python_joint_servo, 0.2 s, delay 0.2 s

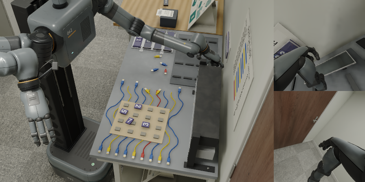R joints 82 144 -68 114 -84 76 -142, 359 -519 481, 0 0 -100, 71 -71 0, 96, tips 17 -13 122, 29 106 123, 6 107 125, -18 107 121. L joints 27 31 -10 60 15 -52 33, 672 460 38, 0 1 -100, -90 -43 0, 30, tips 17 -14 108, 27 -78 109, 6 -44 75, -13 -40 66. Torso joints 731. Base. Camera 901 -934 1296, -31 61 -73, 89 45 -1
right.servo_j([1.440, 2.518, -1.187, 1.983, -1.473, 1.327, -2.487])
right.gripper.move(0.096)
right.move_thumb(0.017, -0.013, 0.122)
right.move_index(0.029, 0.106, 0.123)
right.move_middle(0.006, 0.107, 0.125)
right.move_ring(-0.018, 0.107, 0.121)
left.servo_j([0.463, 0.542, -0.175, 1.049, 0.256, -0.914, 0.573])
left.gripper.move(0.030)
left.move_thumb(0.017, -0.014, 0.108)
left.move_index(0.027, -0.078, 0.109)
left.move_middle(0.006, -0.044, 0.075)
left.move_ring(-0.013, -0.040, 0.066)
torso.move(0.731)
base.move(0.000, 0.000, 0.000)

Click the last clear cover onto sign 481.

right.servo_j([1.439, 2.517, -1.188, 1.982, -1.473, 1.327, -2.487])
left.servo_j([0.475, 0.530, -0.183, 1.007, 0.247, -0.878, 0.578])
left.move_middle(0.006, -0.044, 0.074)
